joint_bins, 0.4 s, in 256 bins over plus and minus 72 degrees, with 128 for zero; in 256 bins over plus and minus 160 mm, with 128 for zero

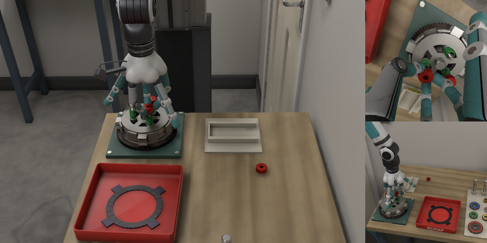R joints 0 33 120 0 26 -153, 502 4 960, 0 0 -100, -89 45 0, 20, tips 0 -18 146, 98 -32 141, 10 15 146, -11 15 146, -99 -32 140. Torso joints 816. Base. Camera 1372 173 1562, -80 -8 -59, -7 100 -5

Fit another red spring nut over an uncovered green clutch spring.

128 130 127 128 127 124 8 128 128 128 128 128 128 128 128 128 128 128 128 128 128 128 128 128 128 128
